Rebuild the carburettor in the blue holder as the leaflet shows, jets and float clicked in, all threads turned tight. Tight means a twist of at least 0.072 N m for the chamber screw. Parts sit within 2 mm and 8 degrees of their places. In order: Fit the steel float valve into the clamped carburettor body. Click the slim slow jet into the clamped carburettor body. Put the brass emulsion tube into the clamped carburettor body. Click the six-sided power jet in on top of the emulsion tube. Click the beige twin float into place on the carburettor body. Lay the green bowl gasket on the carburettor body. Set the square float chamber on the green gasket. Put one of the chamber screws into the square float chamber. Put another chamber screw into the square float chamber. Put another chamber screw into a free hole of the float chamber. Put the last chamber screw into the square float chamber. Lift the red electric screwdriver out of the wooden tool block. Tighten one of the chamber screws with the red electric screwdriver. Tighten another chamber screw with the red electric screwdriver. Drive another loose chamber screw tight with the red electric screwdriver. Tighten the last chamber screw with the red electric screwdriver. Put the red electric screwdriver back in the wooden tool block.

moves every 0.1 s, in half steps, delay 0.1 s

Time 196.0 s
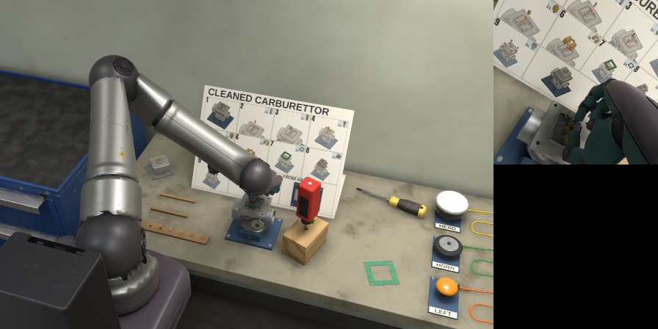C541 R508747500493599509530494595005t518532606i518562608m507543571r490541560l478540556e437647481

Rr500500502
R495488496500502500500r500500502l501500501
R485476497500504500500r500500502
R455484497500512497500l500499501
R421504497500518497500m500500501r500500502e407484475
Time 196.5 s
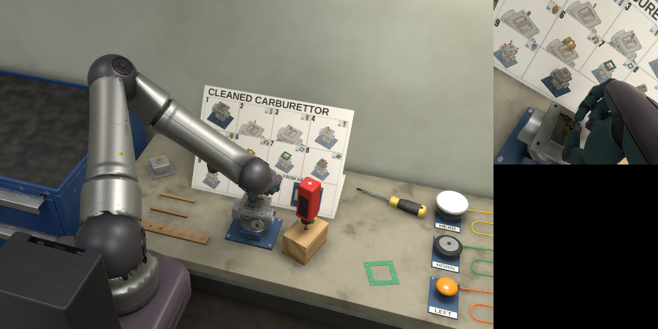C541 R507745500494599509531494595005t518532606i518562608m507543572r490541563l479540557e434644480

R389530496498526496500m500500502l500500501e373498467
R373546494498530496500l501500501e356508457
R369554494496532495500r500499501e349514445
R367558493495534496500e350520434
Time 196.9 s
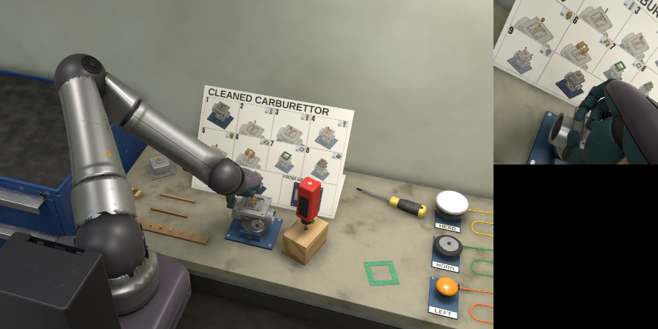C541 R493749500496600509542494591005t518532607i518562608m507543574r490541565l478540559e419644476

R367558493495534496500l500500501
R367558493495534496500
R369560494495532496500
R369560494495532496500
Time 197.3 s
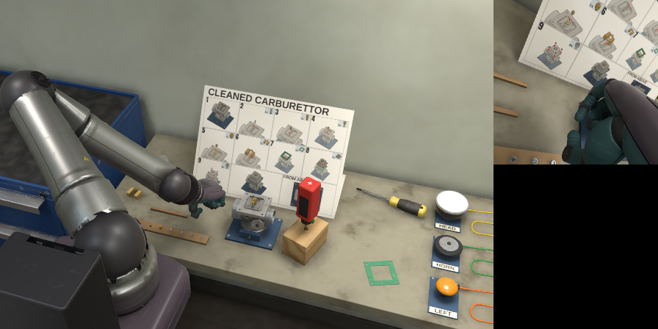C541 R469759499500600506560495580005t518532607i518562608m507543574r490540566l479539560e391648461

R379556494495530496500
R394550493495526496500
R426534493497518498500
hold
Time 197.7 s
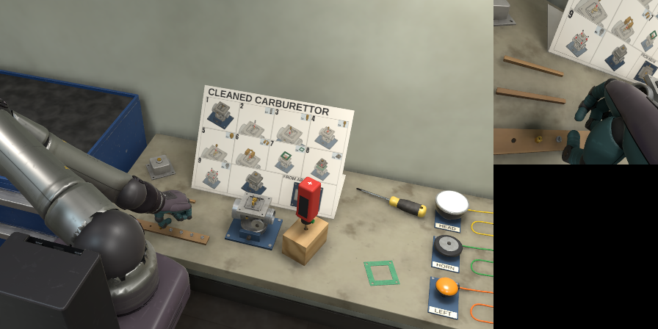C541 R450768498503600504572495569005t518532607i518562608m507543574r490540566l479539560e378652449

hold
hold
R501500498
hold
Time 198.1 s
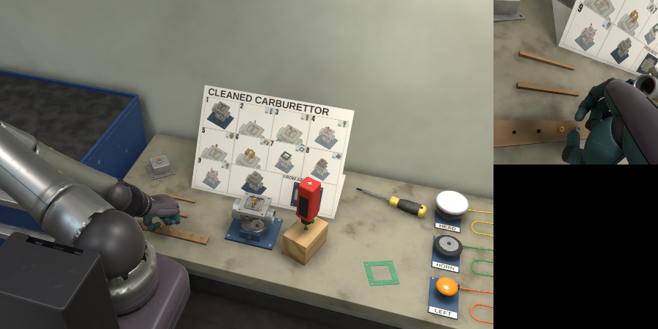C541 R447770498504600503574495568005t518532607i518562608m507543574r490540566l479539560e377653447

R500504500
R494514505499500502500
R491524509
R491526509
R495522504
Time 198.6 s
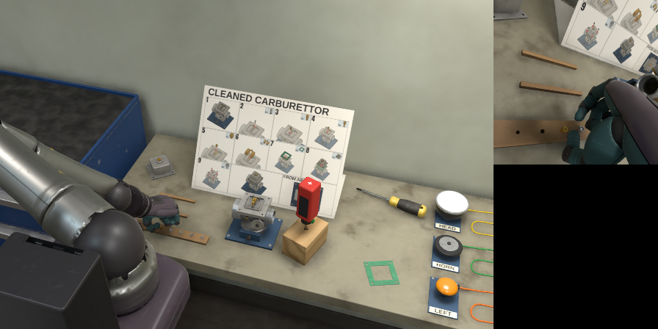C541 R446772499503600502574496567005t518532607i518562608m507543574r490540566l479539560e377655449

hold
R501506498
hold
hold
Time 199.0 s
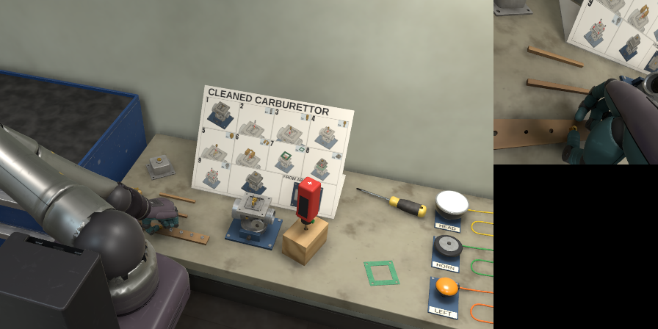C541 R445774500503600502574496568005t518532607i518562608m507543574r490540566l479539560e377657449

hold
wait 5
R501498498t500505500i501494500
hold
Ri501494500
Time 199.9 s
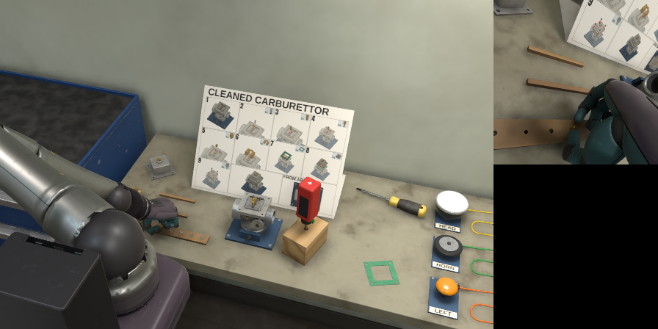C541 R445775500503600502574496568000t518535607i519558609m507543574r490540566l479539560e377657449

Rt500497499i501494499
R503498500t500498499i500499499
Rt500501498i500498498m500500499r500500499l500500499
R502492497t500504498i500497498m500500497r500500497l500500497
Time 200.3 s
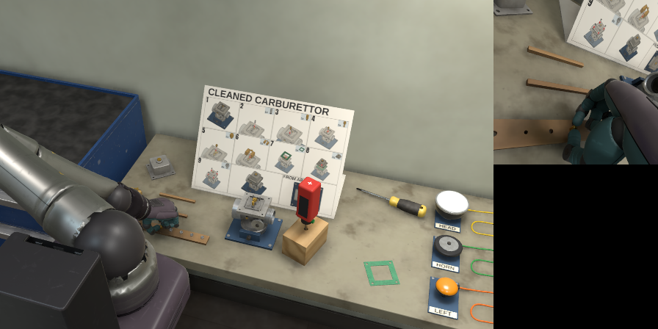C541 R445774500503600502574496568000t518534606i519554607m507543574r490540566l479539559e377657449

R502476497l501500497
R512456497t500503499m500500497r500500497
R536436499i501496498m500500497r500500497l501501498
R563424499t501504499m500500497l500500498
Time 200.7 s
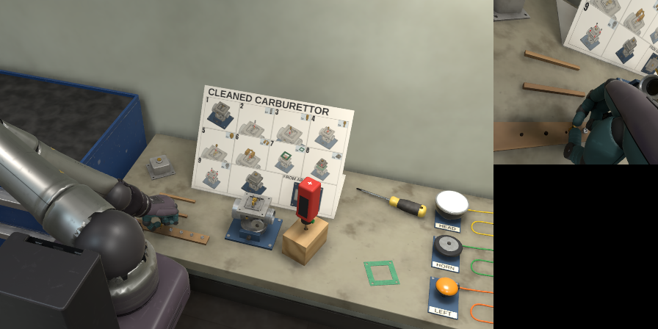C541 R447769500503600502574496568000t517535606i519553607m507543570r491540562l479540556e378651449

R593422498m500500497r500500497l500500498e565426540
R611426497m500500497l500500498
R621434496
R626438497t500504498m500501498r499501499l500501498
